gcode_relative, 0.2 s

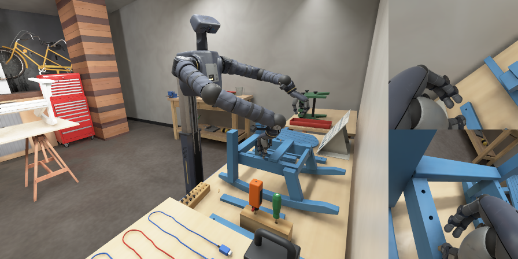R 501 -138 222, 2 -1 -100, -69 73 -2, 15, tips 16 33 123, 24 63 125, 6 63 125, -10 41 66, -21 39 59. L 579 263 359, 0 0 -100, -100 2 0, 17, tips 15 -31 124, 24 -62 125, 6 -63 125, -10 -40 66, -21 -39 60. Base. Camera 818 -1047 664, -62 73 -30, 77 63 -7

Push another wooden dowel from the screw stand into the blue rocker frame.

T1 G91 G1 X-0.5 Y-0.6 Z-5.2 A0.0 B0.0 C0.0 S17.0
T2 G91 G1 X0.0 Y0.0 Z0.0 A0.0 B0.0 C0.0 S17.4
M100 (base) 0.1 0.0 0.0
